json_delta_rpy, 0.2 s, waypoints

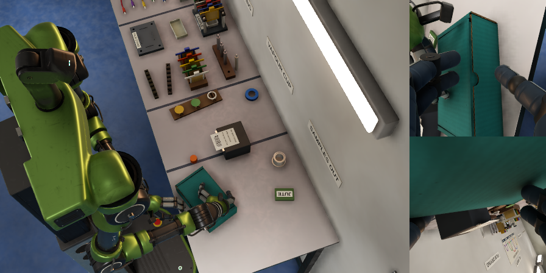R 393 -101 938, 28 71 -65, -78 56 27, 87, tips 0 -53 145, 12 51 147, -12 52 147. L 226 -122 968, 70 -46 -55, -61 1 -79, 35, tips 0 26 145, 12 -25 147, -12 -26 147. Base. Camera 113 -737 2707, 18 43 -88, 88 -46 -5

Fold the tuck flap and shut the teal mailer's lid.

{"right": {"position": {"x": 0.8, "y": -0.2, "z": -5.6}, "rotation": {"roll": -0.3, "pitch": -4.7, "yaw": -0.3}, "grip": 0.67, "thumb": {"thumb_x": 0.0, "thumb_y": 0.1, "thumb_z": 1.0}, "index": {"index_x": 0.0, "index_y": -4.7, "index_z": 0.1}, "middle": {"middle_x": 0.0, "middle_y": 0.4, "middle_z": 0.0}}, "left": {"position": {"x": -2.7, "y": -0.3, "z": 5.2}, "grip": 0.27, "thumb": {"thumb_x": 0.0, "thumb_y": 0.7, "thumb_z": -0.1}, "index": {"index_x": 0.0, "index_y": -0.7, "index_z": 0.2}, "middle": {"middle_x": 0.0, "middle_y": 0.1, "middle_z": 0.3}}, "base": {"forward": 0.1, "left": 0.0, "turn_left": 0.0}}
